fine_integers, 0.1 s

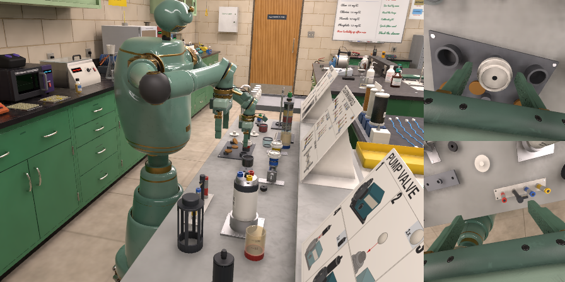R 360 -258 277, 0 1 -100, 0 -100 -1, 110. L 381 273 52, 0 0 -100, 1 -100 0, 74. Base. Camera 602 -1400 645, -22 92 -33, 97 25 3
36004,-25788,27705,-31365,-12,-36,11000,38107,27323,5160,-31366,-139,44,7352,0,0,0

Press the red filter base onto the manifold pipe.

35997,-25784,27701,-31366,-11,-34,11000,38142,27322,5120,-31365,-142,63,3352,11,-22,-1
